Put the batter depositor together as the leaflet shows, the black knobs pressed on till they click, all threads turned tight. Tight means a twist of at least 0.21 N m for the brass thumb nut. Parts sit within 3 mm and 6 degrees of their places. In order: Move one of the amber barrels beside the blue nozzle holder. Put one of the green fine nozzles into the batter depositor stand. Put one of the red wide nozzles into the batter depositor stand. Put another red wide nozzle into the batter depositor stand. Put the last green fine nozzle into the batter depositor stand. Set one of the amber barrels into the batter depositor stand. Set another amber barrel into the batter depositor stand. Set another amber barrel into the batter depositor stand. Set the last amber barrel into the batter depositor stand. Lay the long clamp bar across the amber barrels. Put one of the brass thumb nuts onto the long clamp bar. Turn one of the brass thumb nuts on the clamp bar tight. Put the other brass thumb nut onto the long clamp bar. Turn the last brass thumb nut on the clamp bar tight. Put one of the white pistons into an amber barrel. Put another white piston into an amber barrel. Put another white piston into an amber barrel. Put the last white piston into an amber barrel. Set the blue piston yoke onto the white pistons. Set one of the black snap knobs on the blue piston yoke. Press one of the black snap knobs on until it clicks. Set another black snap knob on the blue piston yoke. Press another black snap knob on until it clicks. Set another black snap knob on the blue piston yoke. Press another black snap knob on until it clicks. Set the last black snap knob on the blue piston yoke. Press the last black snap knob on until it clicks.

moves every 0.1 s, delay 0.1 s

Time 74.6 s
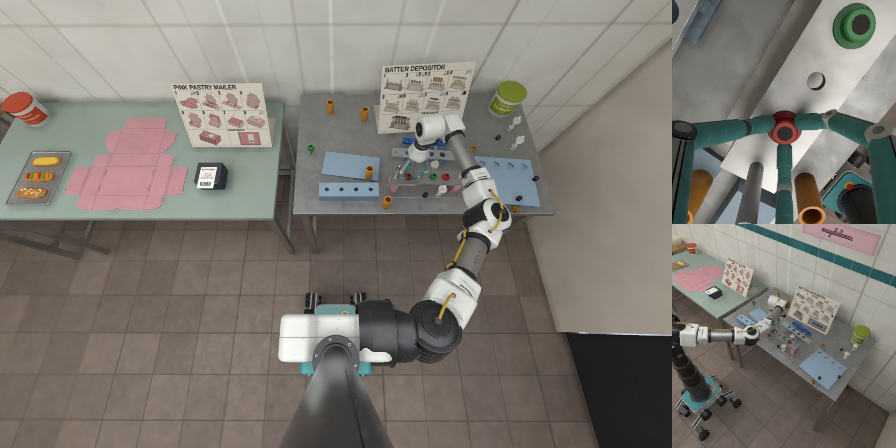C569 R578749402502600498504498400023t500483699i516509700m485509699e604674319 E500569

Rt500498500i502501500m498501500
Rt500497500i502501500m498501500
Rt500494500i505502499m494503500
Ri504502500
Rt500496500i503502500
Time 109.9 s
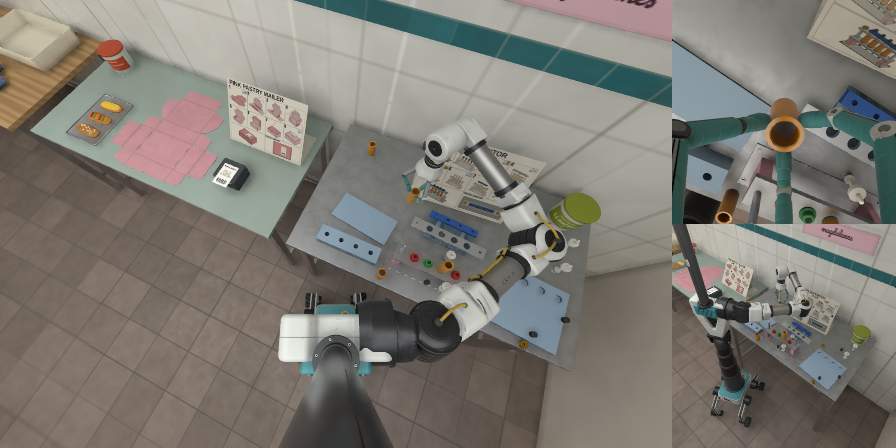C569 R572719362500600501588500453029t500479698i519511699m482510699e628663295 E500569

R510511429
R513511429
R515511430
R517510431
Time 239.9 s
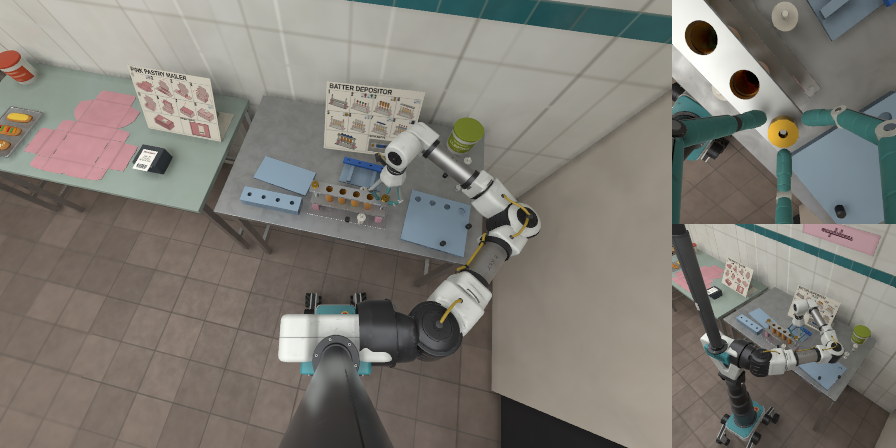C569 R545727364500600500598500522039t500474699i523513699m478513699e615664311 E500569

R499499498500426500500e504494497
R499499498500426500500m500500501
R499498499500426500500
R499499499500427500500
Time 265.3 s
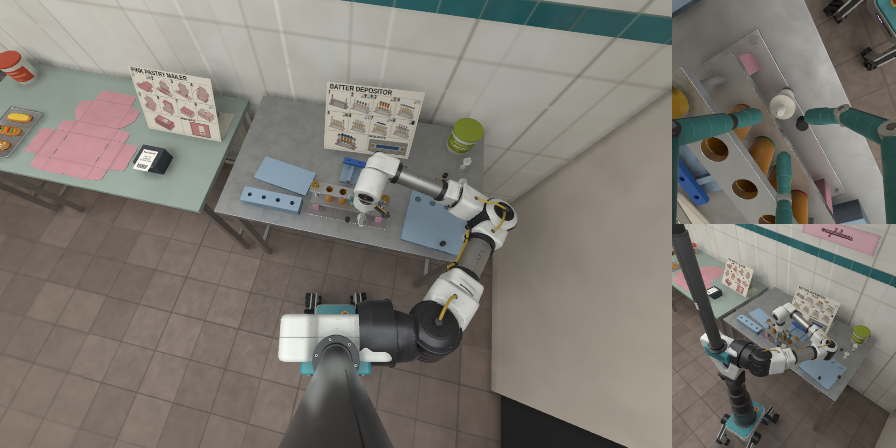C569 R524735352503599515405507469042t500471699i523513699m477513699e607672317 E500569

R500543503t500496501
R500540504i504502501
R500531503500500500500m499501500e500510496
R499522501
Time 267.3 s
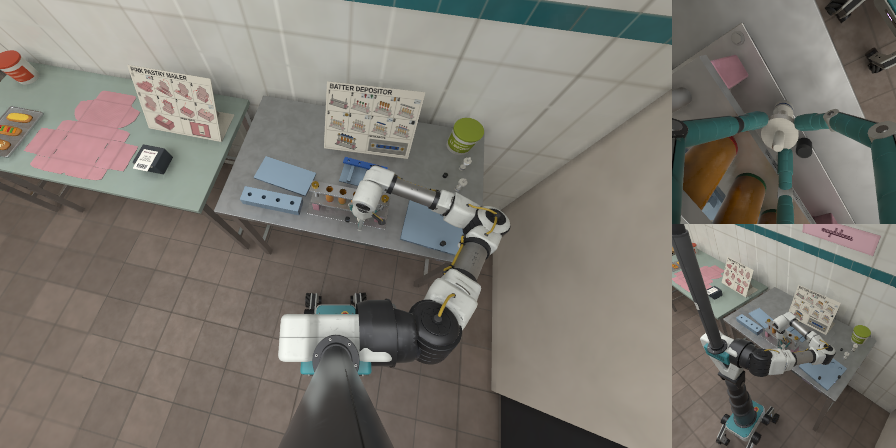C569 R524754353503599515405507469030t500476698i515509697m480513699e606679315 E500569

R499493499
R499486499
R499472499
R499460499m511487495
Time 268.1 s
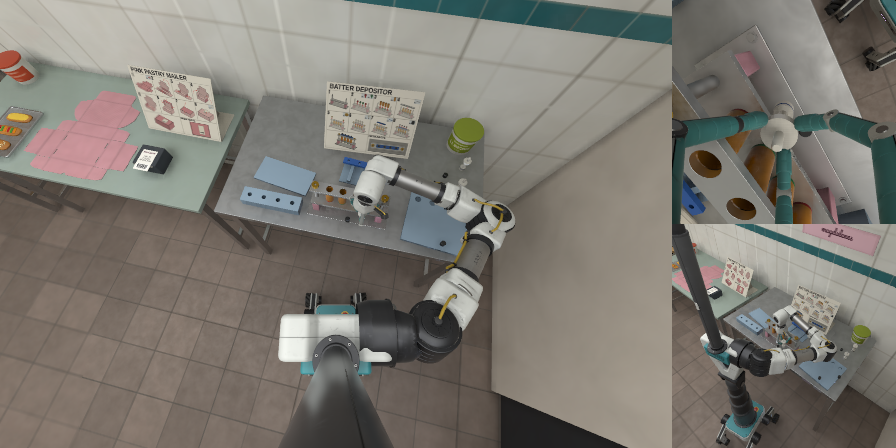C569 R524738353502599515405507469030t500476699i514509697m480512699e607673317 E500569

R490435509492500501500e488464516
R483440517486500502500e478458522
R472455528487500502500e469455526
R463471536e461466527
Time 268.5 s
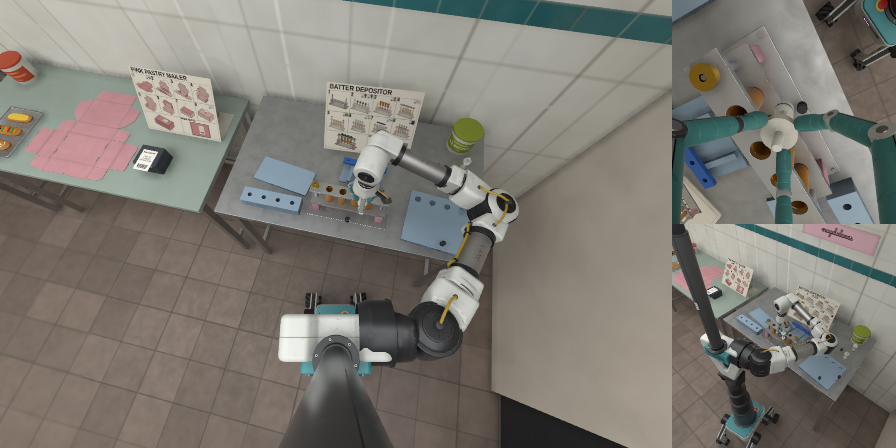C569 R521718356501600508405504468030t500476699i514509697m479512699e602662323 E500569

R460487538500500501500e462480523
R461497534506500501500
R470503525508500501500t500512497i493493497m513487495
R479504517508500502500t500514496i490492496m515485493
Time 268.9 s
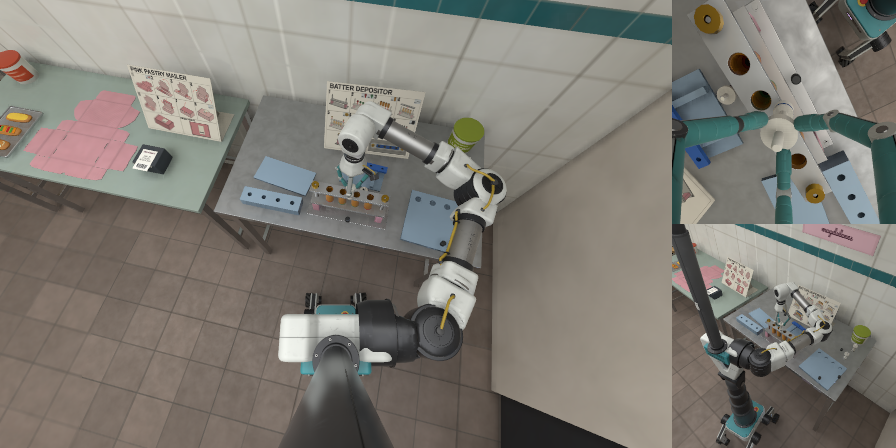C569 R510711367500600503405501468030t500476699i514509697m479512699e590653331 E500569

R488502509
Rt500511497i494495498m512487495
hold
hold
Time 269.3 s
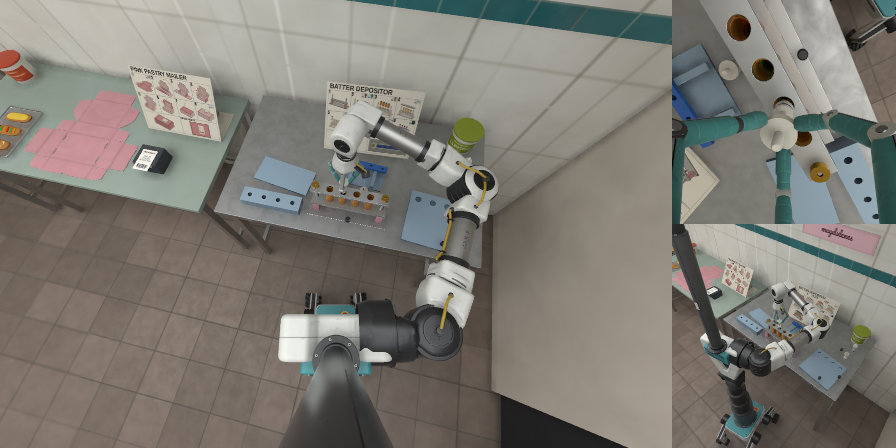C569 R505712372498600509405501468030t500476699i514508697m479511699e587653332 E500569

Rt500512497
hold
R499501499
R499505499501500499500
R499510499
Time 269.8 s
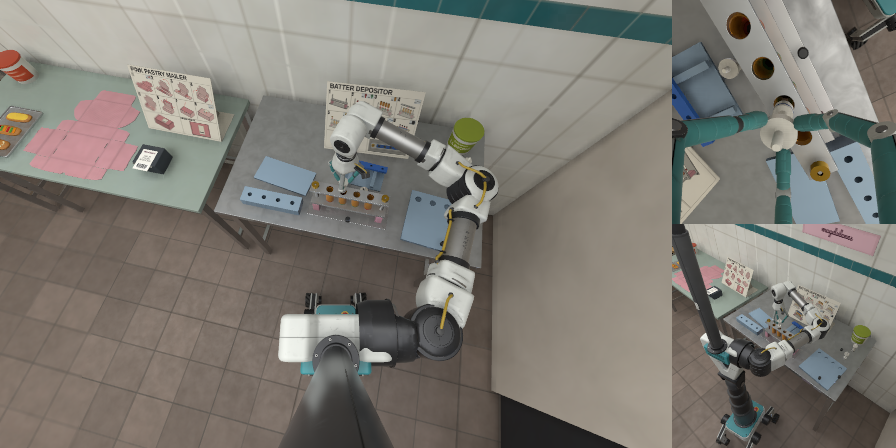C569 R505712372498600510405501468030t500476699i514508697m479511699e587653332 E500569

R499513499
R499517498500500499500i495494498
R499522499
R499527499
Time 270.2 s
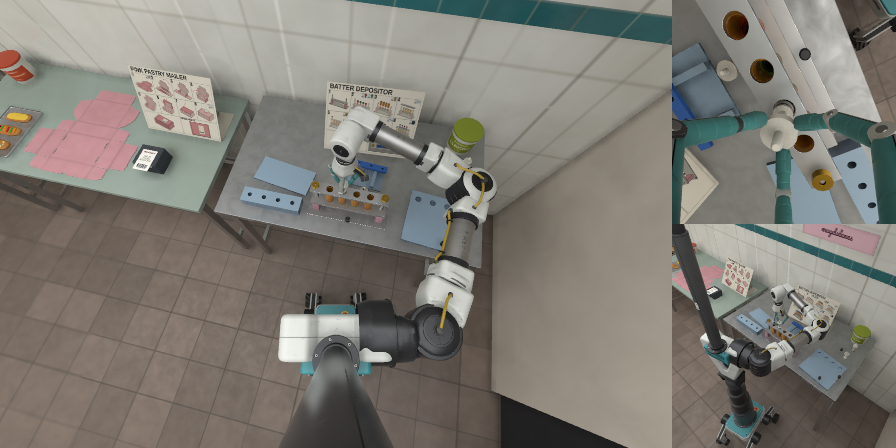C569 R505717372499599510405503468030t500476699i515508697m479511699e587655332 E500569

R499529499
R499526499
R499521498
R499514498
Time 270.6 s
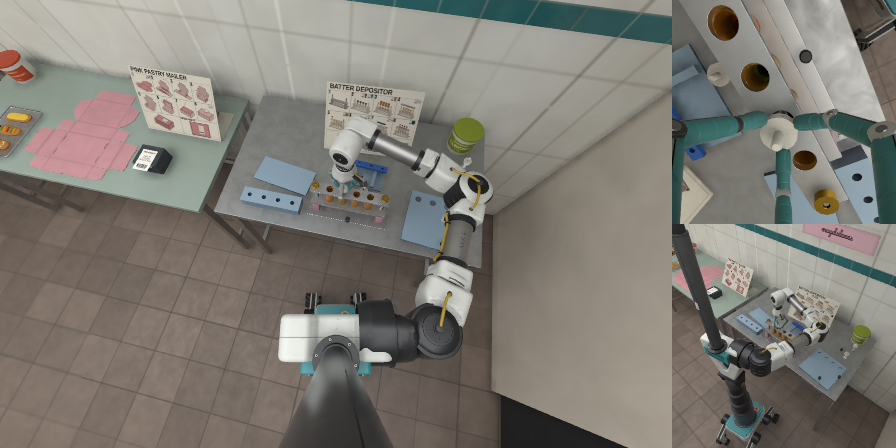C569 R505726372500600510405503468030t500476699i515508697m480511699e587660332 E500569

hold
hold
hold
Rt500510498i497496499m509490497
Rt500503499i499499499m503497499
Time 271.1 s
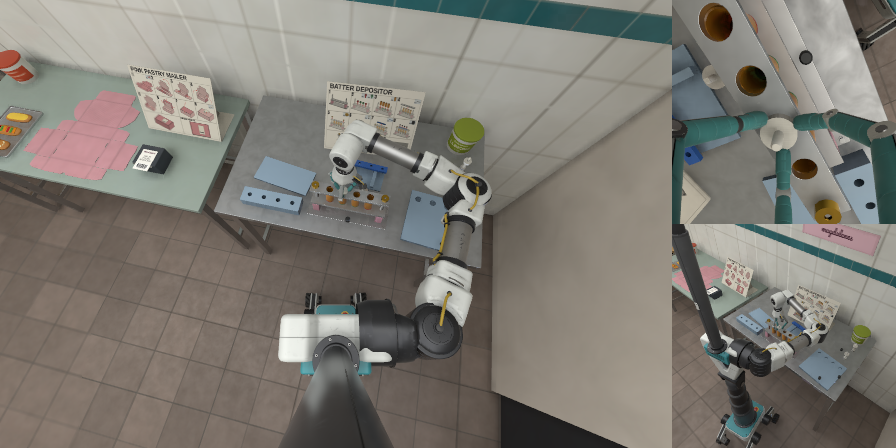C569 R505729372500599510405503468030t500476699i515508697m479511699e587661332 E500569

Rt500499500i501500500m499500500
Rt500499500i501501500m499501500
Rt500499500i502501501m499501500
Rt500498500i503502501m498501500
Rt500496500i508504501m496502500
Rt500496500i512507502
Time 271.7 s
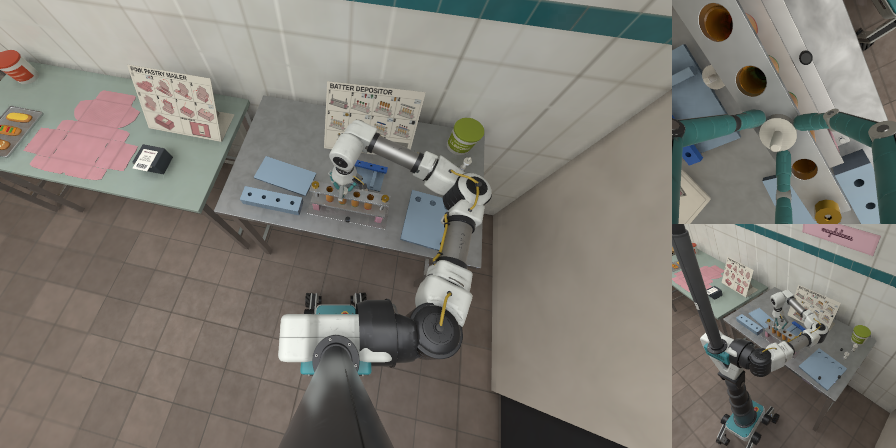C569 R505729372500599510405503468035t500473699i515508697m477513699e587662332 E500569

Rt500498500i514508502m498502500
Ri508505501
Ri501501501
Rt500500501
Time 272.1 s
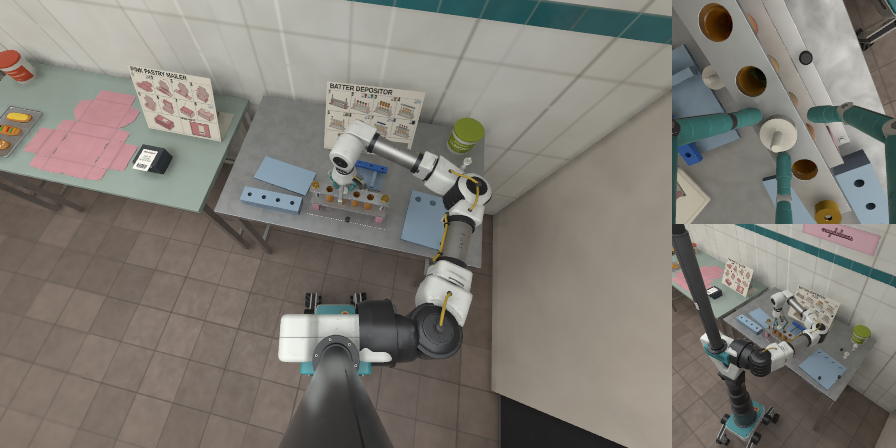C569 R505729372500600510405503468050t500469699i529516699m474515699e587662332 E500569

R499498499i498499500
R499493499
R499485499
R499471500
R501460500500499500500
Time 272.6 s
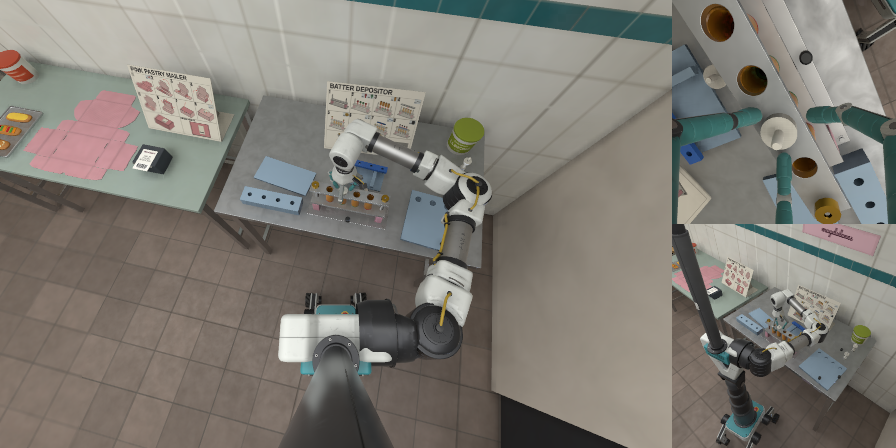C569 R505727372500599510405503468049t500469700i527515699m474515699e587661332 E500569

R505464504497493499500
R510477508494487499500
R514492511492481498500
R517501513492479498500
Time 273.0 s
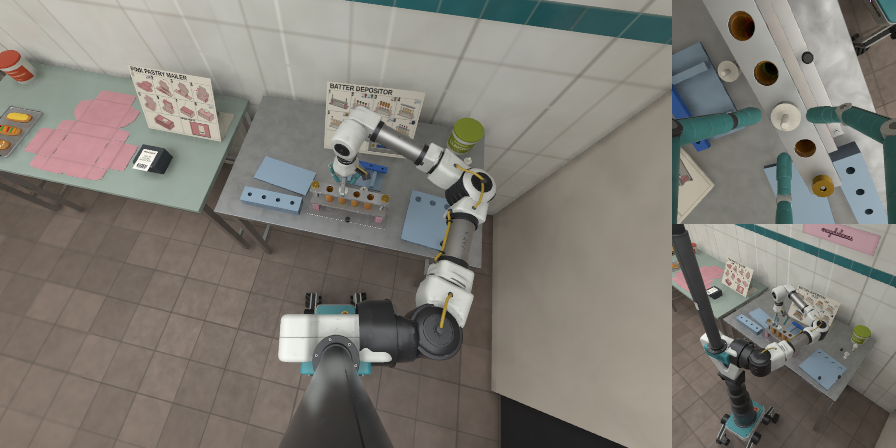C569 R507717373499600508407502463049t500469700i527515699m474515699e587656332 E500569

R519506513495477498500
R519508513497477499500
R520510513499476500500
R520511514500476500500
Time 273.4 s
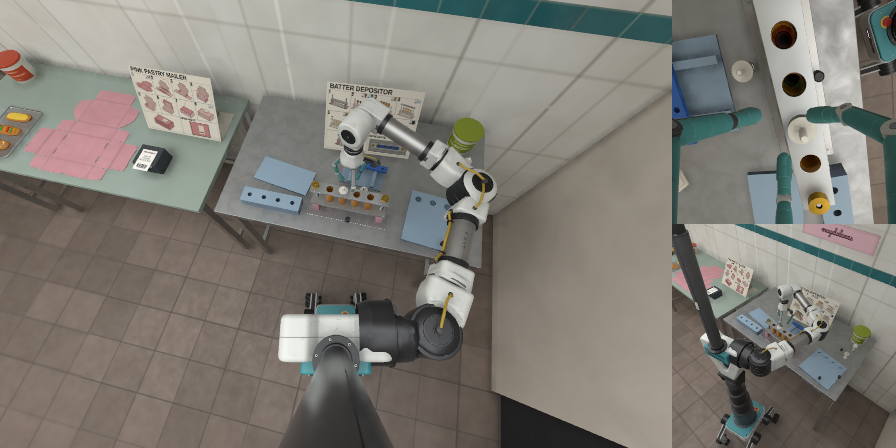C569 R513718377500600500419500441049t500469700i527515699m474515699e588656332 E500569

R520511514501476500500
R520511513501476500500
R519512513501476500500
R518514512500476500500
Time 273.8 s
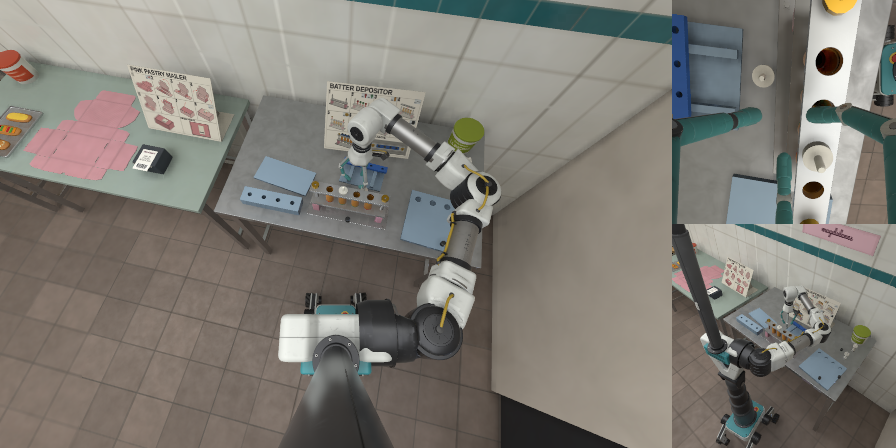C569 R519722382500600500438500421049t500469700i527515699m474515699e591658330 E500569

R518520512500477499500
R517525511500479499500
R515525509501484499500
R510520507501489500500
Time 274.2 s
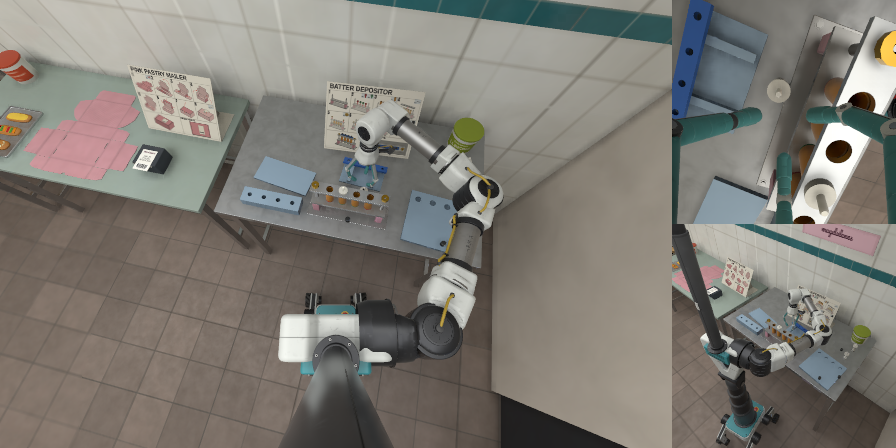C569 R526728386500600500461500408049t500469700i527515699m474515699e593660329 E500569

R506512503
hold
R499501499500499500500
hold
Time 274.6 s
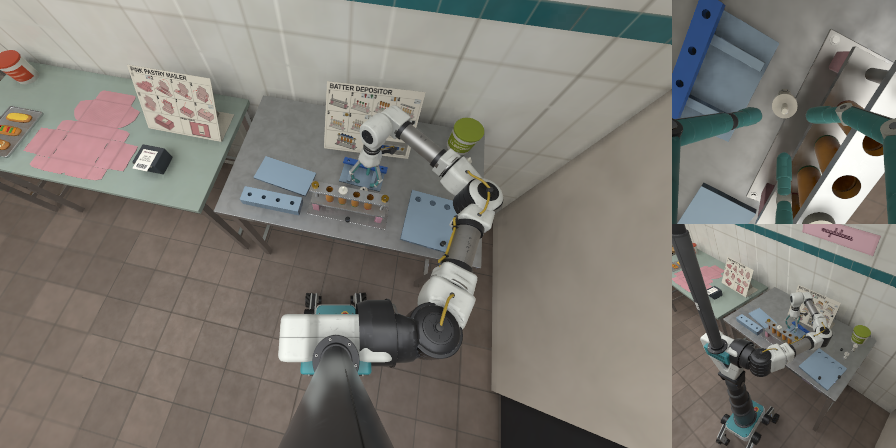C569 R528734388500600500470500405049t500469700i527515699m474515699e594662328 E500569

hold
hold
hold
R499505499
R498513499
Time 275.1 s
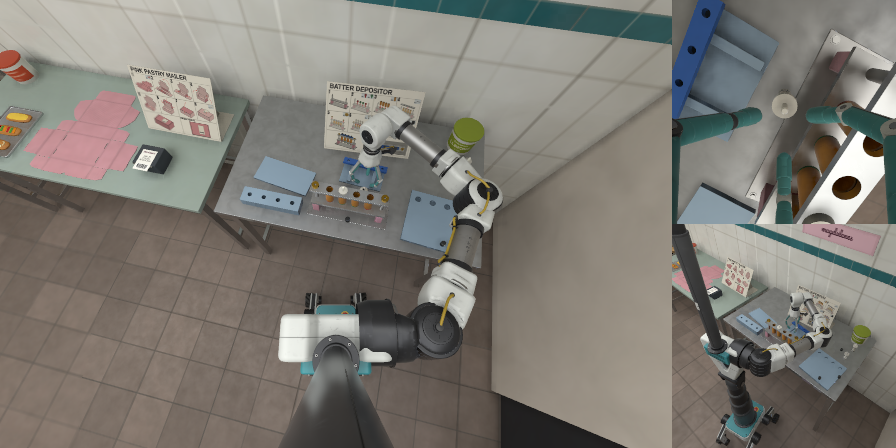C569 R528734388500600500470500405049t500469700i527515699m474515699e594662328 E500569

R498528498
R498539499
R499544499
R499543499
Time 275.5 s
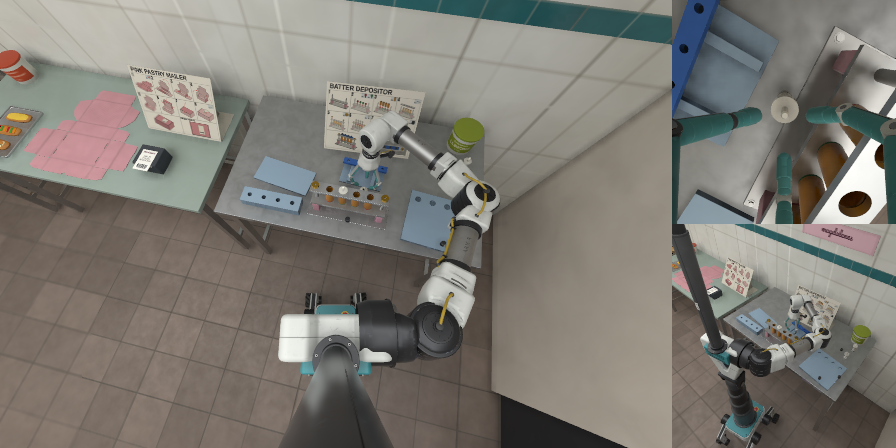C569 R528741388500600500470500405049t500469700i527515699m474515699e593666328 E500569

R499534498
R499524498
R499513498
hold
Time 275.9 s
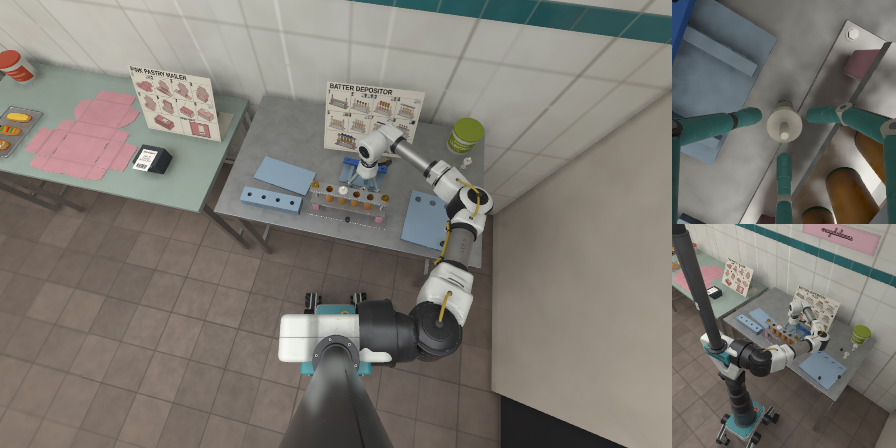C569 R528754388500600500470500405049t500469700i527515699m474515699e592671327 E500569

hold
Rt500504499i498499500m502499500
Rt500506499i493496500m504498500
Rt500505500i496498501
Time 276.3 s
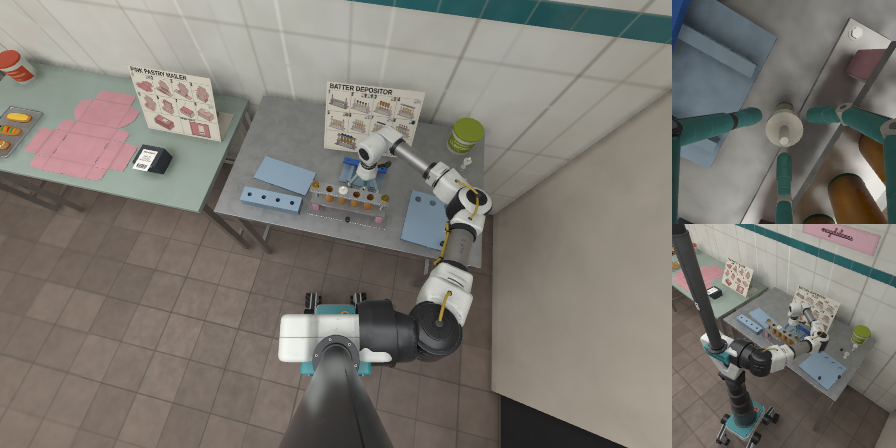C569 R528755388500600500470500405048t500470700i527515699m474515699e592672327 E500569

Rt500504500i496498500m503498500
Rt500504500i497498500m503498500
Rt500503500m503498500
Rt500503499i496497498m503498499
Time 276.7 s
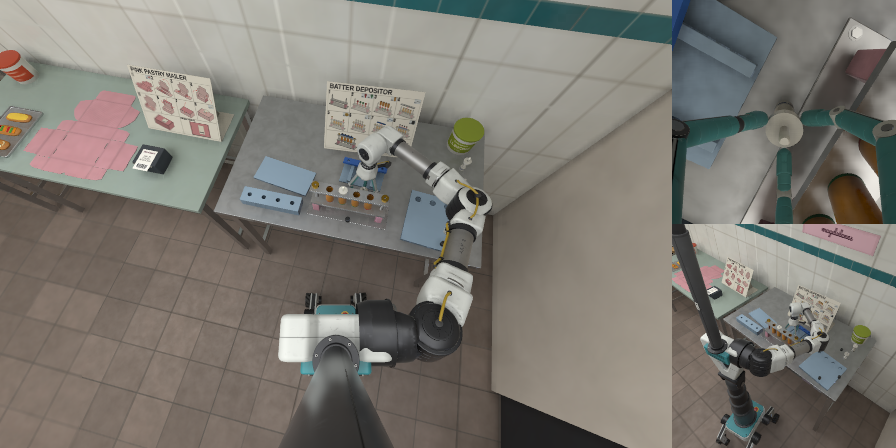C569 R528755388500600500470500405036t500476699i521512700m479512699e592672327 E500569

Rt500507498i490494497m508495498
Ri490494497
Rt500509498i488493497m510495497
Rt500510497i487491496m512494496
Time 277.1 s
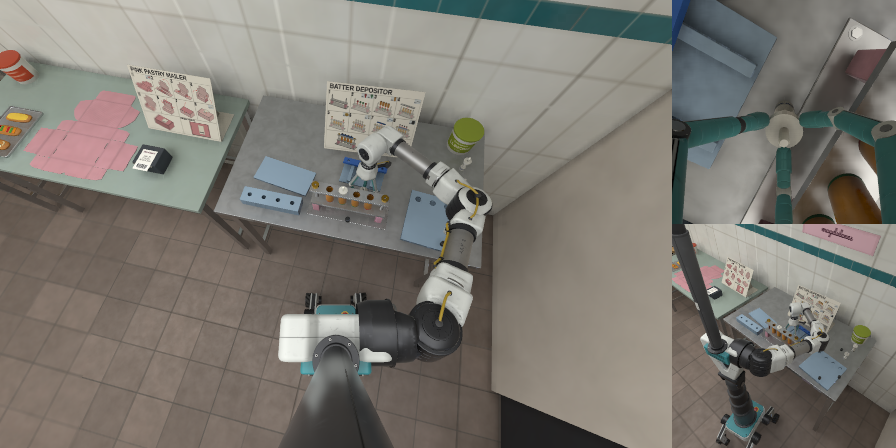C569 R528755388500600500470500405032t500478699i519512699m481511699e592672327 E500569

Rt500511497i486490495m513493496
hold
hold
R499492499
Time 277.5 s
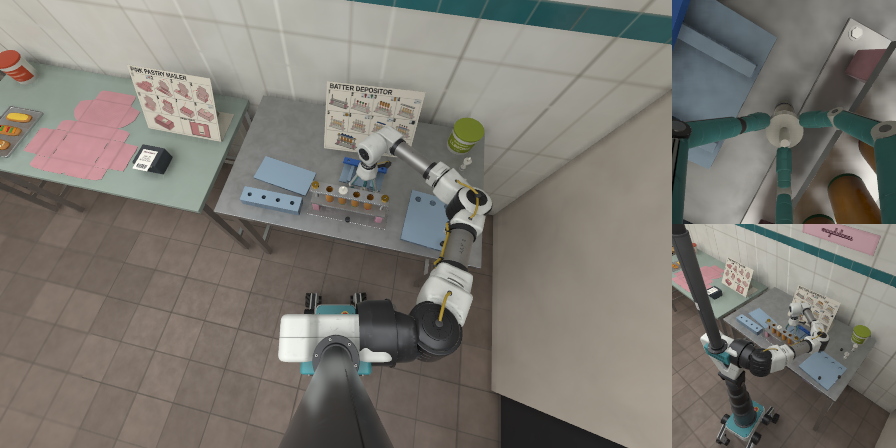C569 R528755388500600500470500405031t500479699i519512699m482511699e592672327 E500569

R499484499
R499468499
R499453499e504478502
R497439500e502472504
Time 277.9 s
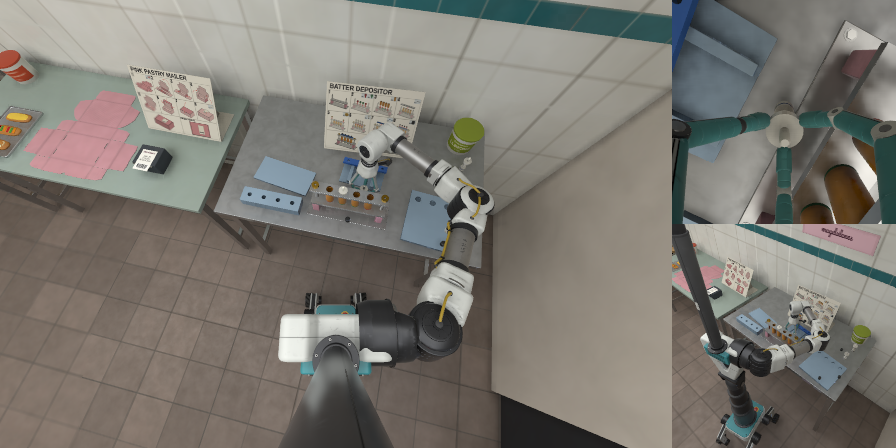C569 R528750388500600500470500405031t500479699i519512699m482511699e593670327 E500569

R492434502e498467506
R476439507e482472513
R459448511
R446455510
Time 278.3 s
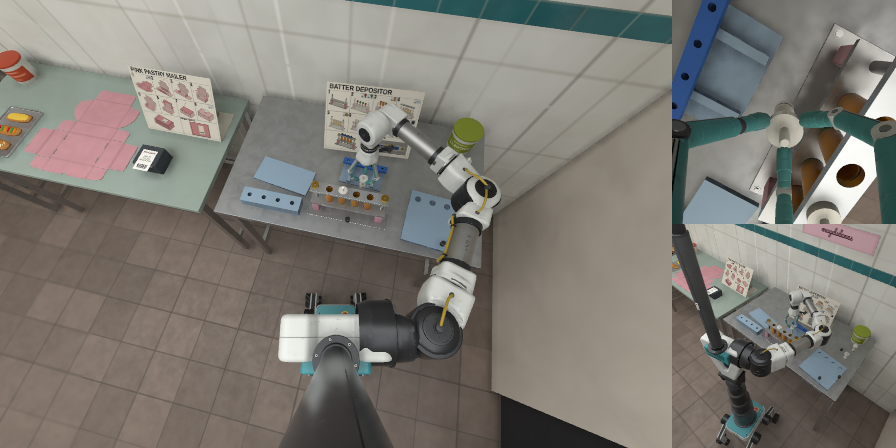C569 R524730390500600501470500405031t500479699i519512699m482511699e592661329 E500569

R441457505
R442457492
R445459479
R451470467
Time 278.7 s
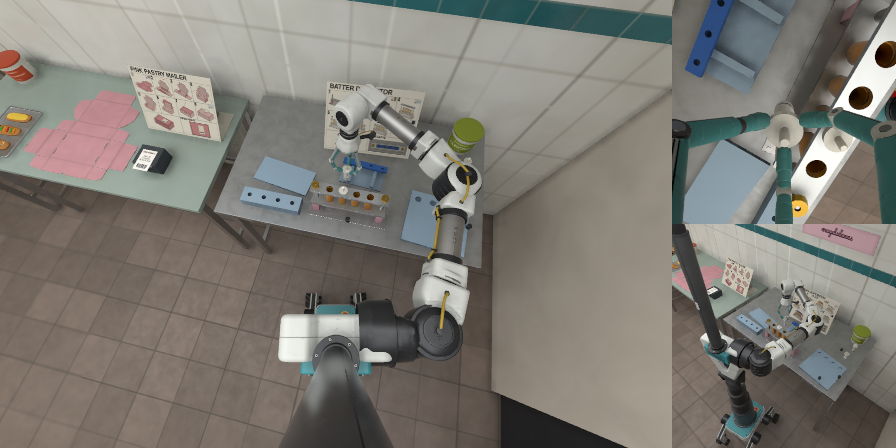C569 R506716390500600500470500405031t500479699i519512699m482511699e578654336 E500569

R458484461500500501500
R470496464
R480502472499500502500
R490502483
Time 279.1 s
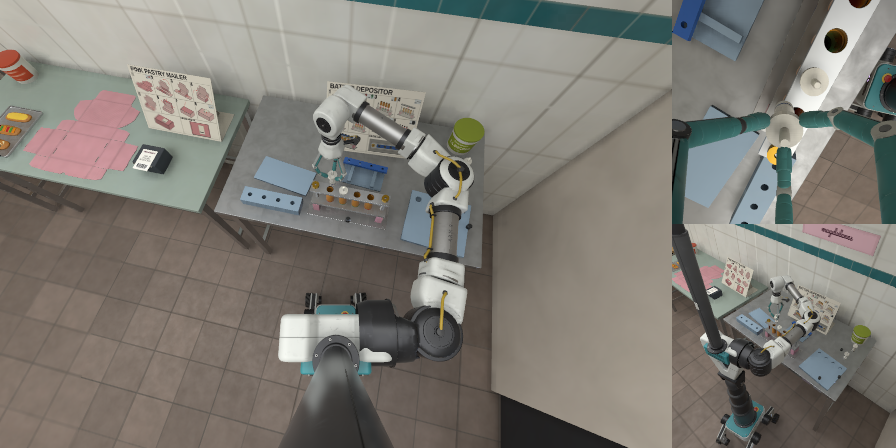C569 R494711379500600500470500405031t500479699i519512699m482511699e572651338 E500569

R495501492
R498499497499500500500
R498499499499500500500
hold
